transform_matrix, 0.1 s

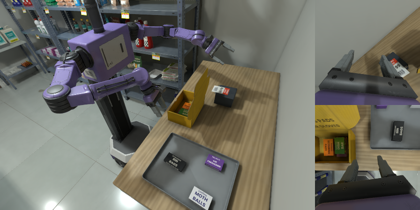R 527 -154 164, 40 5 -91, 16 -99 2, 57. L 725 295 285, 92 -12 -38, -37 -62 -69, 77. Base. Camera 859 -629 739, -44 59 -68, 85 52 -10
right matrix: 0.900 0.164 0.403 0.527 0.157 -0.986 0.050 -0.154 0.406 0.018 -0.914 0.164; gripper: 0.057
left matrix: 0.152 -0.372 0.916 0.725 -0.778 -0.617 -0.122 0.295 0.610 -0.694 -0.383 0.285; gripper: 0.077
base: 0.000 0.000 0.000

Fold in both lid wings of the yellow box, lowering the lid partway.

right matrix: 0.852 0.365 0.376 0.546 0.340 -0.931 0.133 -0.149 0.398 0.015 -0.917 0.183; gripper: 0.054
left matrix: 0.157 -0.547 0.822 0.716 -0.813 -0.544 -0.208 0.278 0.561 -0.636 -0.530 0.277; gripper: 0.071
